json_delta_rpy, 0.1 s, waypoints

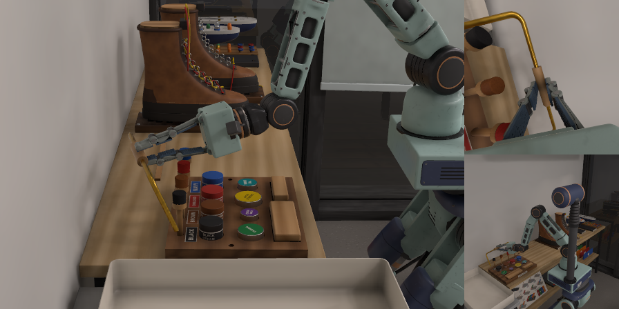R 652 204 159, 94 25 -23, 24 0 97, 21. Base. Camera 512 1558 687, -2 -93 -37, -100 2 1

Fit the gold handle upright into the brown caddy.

{"arm": {"position": {"x": -5.5, "y": 0.1, "z": 2.2}, "rotation": {"roll": -0.1, "pitch": -10.9, "yaw": -6.2}, "grip": 0.06}, "base": {"forward": 0.0, "left": 0.3, "turn_left": 0.0}}
